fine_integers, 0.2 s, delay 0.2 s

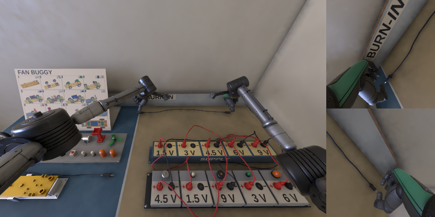R 674 -386 37, -16 -40 -90, 99 -10 -13, 10, tips 17 28 106, 18 63 107, 6 43 74, -10 40 66, -21 39 59. L 673 137 35, -14 42 -90, -99 -3 14, 14, tips 17 -26 107, 17 -66 108, 6 -44 74, -10 -40 66, -21 -39 59. Base. Head 0 31. Camera 161 0 472, 76 0 -65, 0 -100 0
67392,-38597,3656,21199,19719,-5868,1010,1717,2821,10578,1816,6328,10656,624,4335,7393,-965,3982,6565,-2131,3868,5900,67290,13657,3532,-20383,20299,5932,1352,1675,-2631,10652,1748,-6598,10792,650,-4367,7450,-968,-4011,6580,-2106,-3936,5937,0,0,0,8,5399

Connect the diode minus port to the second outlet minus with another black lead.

67420,-38603,2604,21200,19721,-5871,1201,1717,2821,10679,1748,6648,10750,550,4334,7404,-964,4077,6594,-2131,3868,6000,67348,13651,2414,-20390,20278,5902,1207,1698,-2805,10601,1677,-6599,10786,550,-4367,7450,-968,-4012,6637,-2110,-3936,6011,10,-3,0,11,5397
